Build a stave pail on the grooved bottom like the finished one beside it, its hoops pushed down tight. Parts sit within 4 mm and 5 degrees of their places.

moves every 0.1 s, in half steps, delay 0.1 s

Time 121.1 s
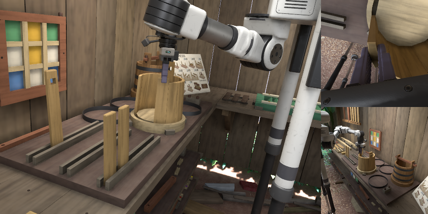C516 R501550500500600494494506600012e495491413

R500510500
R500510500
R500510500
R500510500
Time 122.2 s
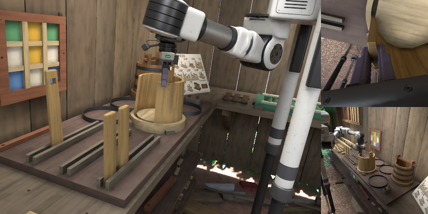C516 R502554500500600494494506600012e495492414

hold
hold
hold
hold
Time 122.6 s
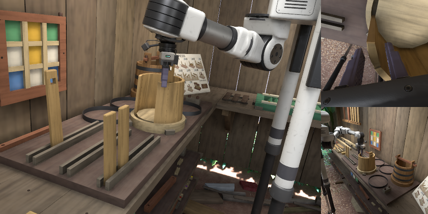C516 R502554500500600494494506600033e495492414

hold
R500496500
R500476498
R499456494500496500500e507488493
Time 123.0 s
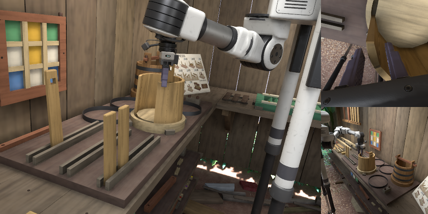C516 R502553500500600494494506600033e495492414

R494450481500488500500e516484480
R487458465500478500500
R478472438500470500500
R471486413500466500500
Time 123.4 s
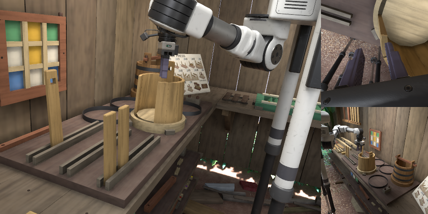C516 R499543492501600494480506598033e501488406

R466494394500464500500
R463498386500460500500e583516410
R461498384500460500500e587518418
R461498384498460500500e585514430
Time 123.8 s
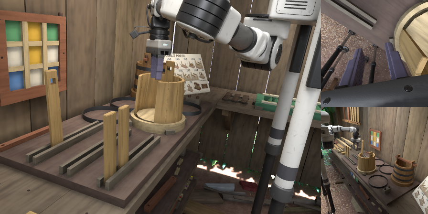C516 R491542469502600496453505588033e518491387

R461496384498460500500
R461496386498458500500
R461496386500460500500e580478464
R461498386500460500500e575468473
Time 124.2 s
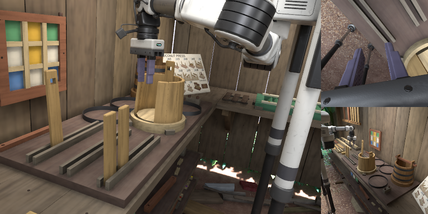C516 R483541445504600496430506571033e536491376

R463496388498460500500
R464500394498462500500
R471508413500466500500
R478520436500470500500
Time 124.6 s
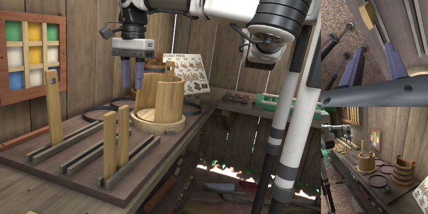C516 R476542423506600498413506549033e546489373

R485530464498478502500
R493536485498484502500
R498526496
R500510500500496500500
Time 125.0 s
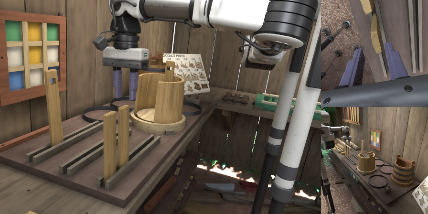C516 R474548418505600498408506538033e547491372

hold
hold
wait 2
R500498500
hold
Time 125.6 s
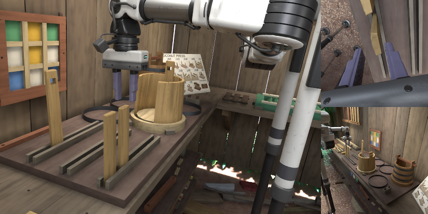C516 R474548418506600498407506537033e547491372

hold
hold
R498520500
R498538498
R498542498502500502500
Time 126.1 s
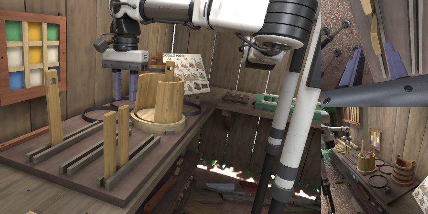C516 R474550418506600498407506537033e547493371

R498534500
R500518500
R500506500
hold
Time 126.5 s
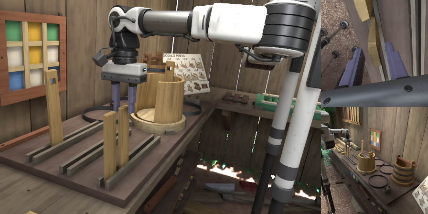C516 R474556418505600498407505537033e547495371

R500500500500500500467
hold
hold
hold
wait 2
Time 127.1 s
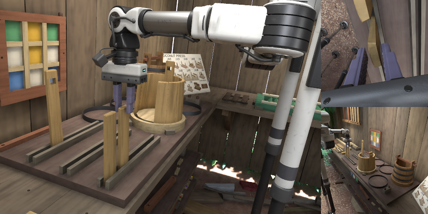C516 R474556418505600498407505537012e547495371

hold
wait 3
R500476500
R500448502500502500500
R501424512500508500500e495470508
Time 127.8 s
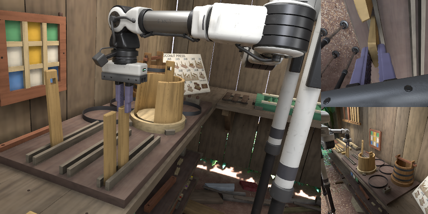C516 R474553418505600499407505537012e548493371

R501416526500518500500
R501432552500536500500
R501454574498552498500
R501478591498564498500
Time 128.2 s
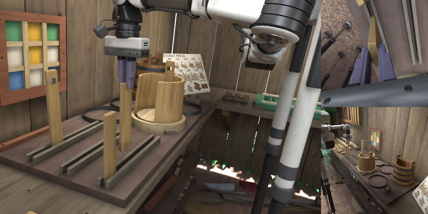C516 R474538426504600498416505554012e542487374

R504492599500568500500
R506500601500570500500
R504500599500570500500
R504500599500570500500
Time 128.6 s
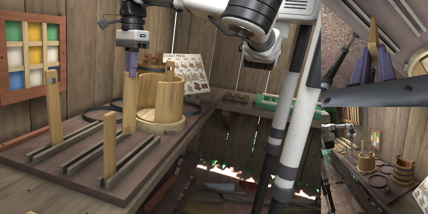C516 R475536446503600495452506588012e528486381

R504500599502570500500e429514543
R506500597502572500500
R506500597500570498500
R506500597500570500500
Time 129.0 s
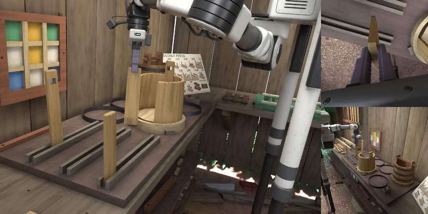C516 R476536467499600495502505600012e514488391

R505500595500570500500
R505500593500570500500
R505500593500570500500
R505500595500570500500
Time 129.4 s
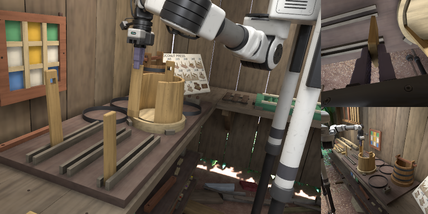C516 R477536487497600495551506586012e501489406

R505498593500570500500
R505498589500568498500
R504502581502562498500
R501512566502552500500e472518556
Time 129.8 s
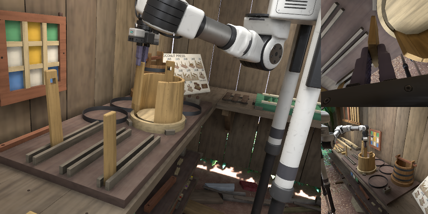C516 R478536504495600496583506556012e493490418

R501522550500540500500e477524544
R501530530500522500500
R501534512500508500500
R502524502
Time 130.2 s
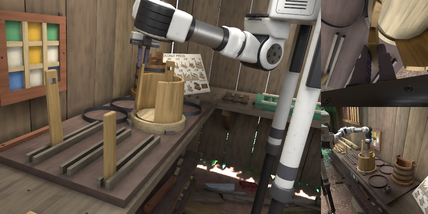C516 R478541515495600498596505529012e488495427

R500508500
hold
hold
R500502500
R500506500
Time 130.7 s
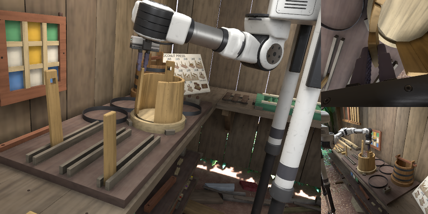C516 R478543515495600498596505529012e488495427

R500510502
R500512502
R500512502
R500510502
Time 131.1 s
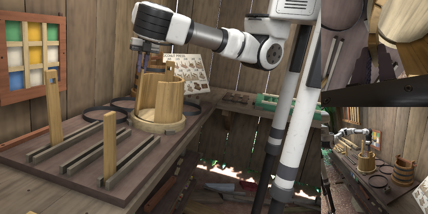C516 R478545515495600498596505529012e488496427

R500510502
R498510502
R498510502
R500512500
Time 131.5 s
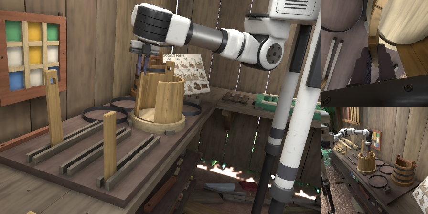C516 R478548516495600498596505529012e488498428

R500512500
R500510500
R500510500
R500510500
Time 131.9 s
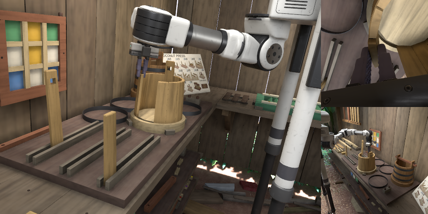C516 R478550516495600498596505529012e488498428

R500512500
R500512500
R500512500
R500510500
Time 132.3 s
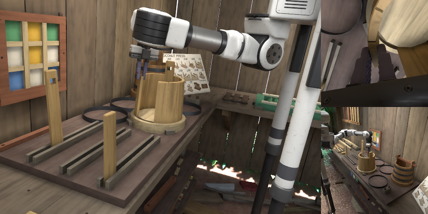C516 R478552516495600498596505529012e488500428

R500508500
hold
hold
R500500500
hold
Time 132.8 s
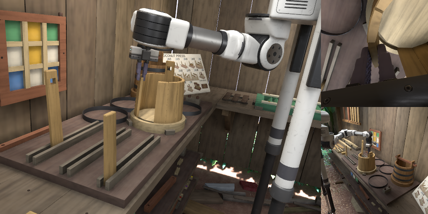C516 R478553516495600498596505529012e488500427

hold
hold
R500502500500500500521
hold
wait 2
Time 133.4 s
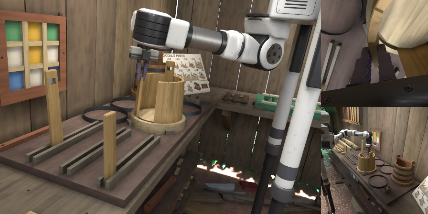C516 R478553516495600498596505529012e488500427

hold
hold
hold
hold
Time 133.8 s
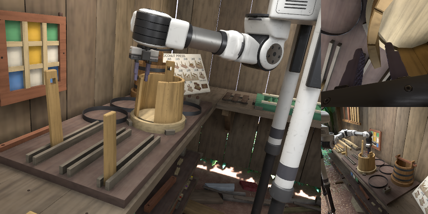C516 R478553516495600498596505529033e488500427

R500490500
R500470500
R499456492500502500500
R496454476500508500500
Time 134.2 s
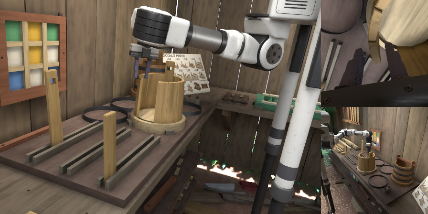C516 R478549516495600498596505528033e488499427

R495462451500512498500
R492478421500514498500
R490492397500516496500
R490496382500518496500e561498396
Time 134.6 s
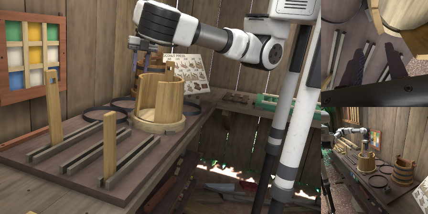C516 R476543500496600499598504518033e494497413

R488498378500520496500e573488395
R488496376500520496500
R488498376498518496500
R488498376498518496500e578508423
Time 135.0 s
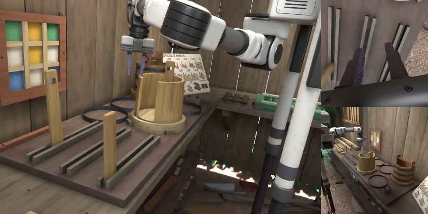C516 R474542475498600501600502504033e510497393

R488496376498520496500e585484430
R488496376498520496500e585488438
R488496376498518498500e580498448
R488498376500518496500e581482458
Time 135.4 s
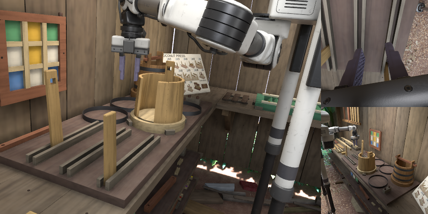C516 R472542452501600500600499492033e523496382

R488496376500520496500e576480465
R490496376498520498500
R490496378498520498500e555496477
R488498380498518496500e550476487
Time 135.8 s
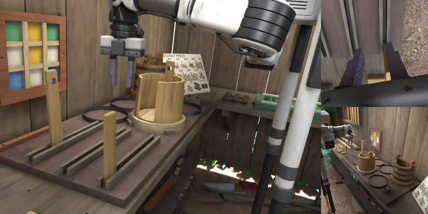C516 R469541422503600500597497477033e542494373

R489500390498518496500e539480490
R493510413498516498500
R494522439498514500500
R495536467498510500500
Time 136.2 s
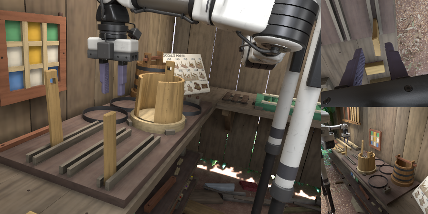C516 R468543404505600499594495466033e548493371

R497534486498506500500
R500520496
hold
hold
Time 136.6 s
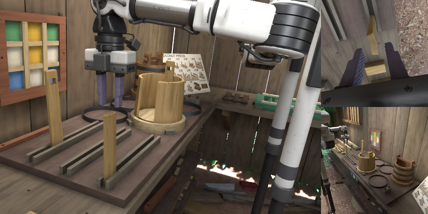C516 R467548402505600498593495463033e548495370

hold
R498522502
R498542500
R498546500
R500536500502500500500
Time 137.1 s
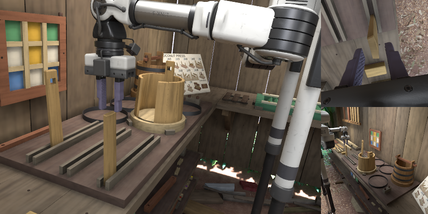C516 R467553402505600498593495463033e548498370

R500520502
hold
hold
R500500500500500500467
hold
